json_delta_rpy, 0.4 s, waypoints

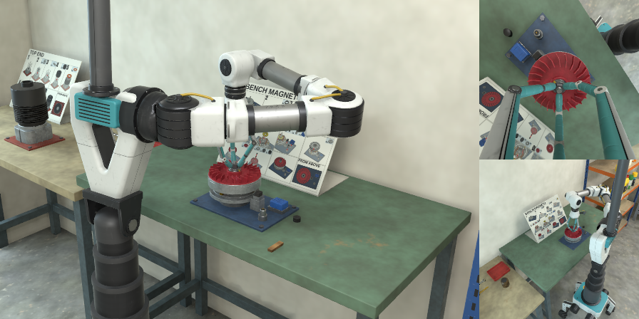R 345 -170 131, 0 0 -100, -19 98 0, 17, tips 0 -15 199, 13 8 199, -13 7 200. Base. Camera -994 -1008 791, 79 48 -38, 53 -85 1

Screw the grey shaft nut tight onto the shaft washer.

{"arm": {"position": {"x": -0.8, "y": 0.0, "z": 0.0}, "rotation": {"roll": -0.3, "pitch": -0.1, "yaw": 58.0}, "grip": 0.11, "thumb": {"thumb_x": 0.0, "thumb_y": -1.5, "thumb_z": 0.0}, "index": {"index_x": 1.1, "index_y": -0.5, "index_z": -0.2}, "middle": {"middle_x": -0.8, "middle_y": 0.9, "middle_z": 0.0}}, "base": {"forward": 0.1, "left": 0.0, "turn_left": 0.0}}
